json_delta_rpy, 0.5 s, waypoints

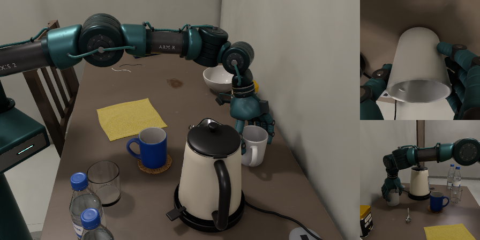R 673 534 66, 32 -4 -95, 13 99 0, 71, tips 0 -47 144, 35 31 146, 12 43 147, -12 43 147, -35 30 146. Camera 959 -170 666, -50 64 -58, 79 62 0

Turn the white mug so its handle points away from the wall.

{"arm": {"position": {"x": -0.9, "y": -0.8, "z": 1.2}, "rotation": {"roll": -0.1, "pitch": 0.1, "yaw": 0.1}, "grip": 0.62, "thumb": {"thumb_x": 0.0, "thumb_y": -4.5, "thumb_z": 0.2}, "index": {"index_x": 0.0, "index_y": 4.9, "index_z": 0.2}, "middle": {"middle_x": 0.0, "middle_y": 4.5, "middle_z": 0.1}, "ring": {"ring_x": 0.0, "ring_y": 4.4, "ring_z": 0.1}, "little": {"little_x": 0.0, "little_y": 4.9, "little_z": 0.1}}}
